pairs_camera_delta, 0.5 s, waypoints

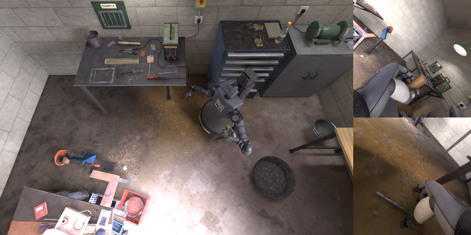R 164 -300 2556, 1 41 91, -89 42 -18, 60, tips 15 -5 124, 15 96 126, 6 44 74, -10 40 66, -21 39 60. L 433 94 1442, -21 -89 41, 98 -20 8, 21, tips 16 -28 124, 21 -65 125, 5 -65 125, -12 -65 121, -27 -61 109. Base. Camera 2280, -1 -41 -91

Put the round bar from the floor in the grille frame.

R: position x=+0 y=+3 z=+10 grip=-30 thumb thumb_x=+0 thumb_y=+21 thumb_z=-17 index index_x=+1 index_y=-20 index_z=-18 middle middle_x=+0 middle_y=+0 middle_z=+0 ring ring_x=+0 ring_y=+0 ring_z=+0 little little_x=+0 little_y=+0 little_z=+0 | L: position x=+0 y=-1 z=-1 grip=-14 thumb thumb_x=+4 thumb_y=-37 thumb_z=-16 index index_x=-1 index_y=+21 index_z=-8 middle middle_x=-1 middle_y=+11 middle_z=-4 ring ring_x=+0 ring_y=+6 ring_z=-2 little little_x=+0 little_y=-1 little_z=+0 | base forward=+0 left=+0 turn_left=+0.0
